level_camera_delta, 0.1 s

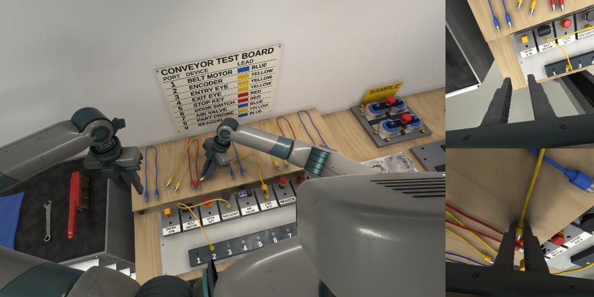R -133 909 457, -42 86 -27, 55 0 -84, 14. L -313 652 287, 1 99 -16, 100 0 6, 30. Base. Camera 1861, -5 84 54, 100 6 0

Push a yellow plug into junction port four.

R501488501502496497486 L500500500 B500500500
